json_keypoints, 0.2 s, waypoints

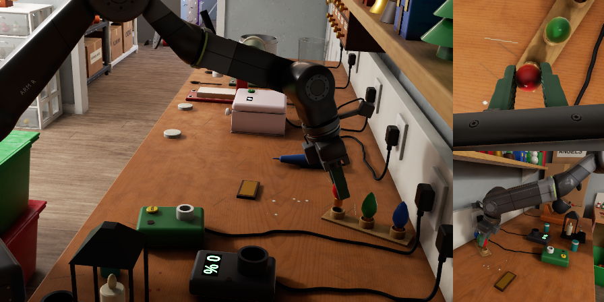R 710 -369 66, 30 -22 -93, -58 -81 0, 26. Camera -56 -940 512, 59 71 -38, 78 -63 4
{"arm": {"points": [673.8, -343.0, 177.3, 723.7, -350.6, 66.1, 696.9, -388.1, 66.2]}}

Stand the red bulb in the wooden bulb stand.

{"arm": {"points": [674.4, -345.3, 163.1, 716.8, -363.4, 51.8, 705.0, -380.0, 51.9]}}
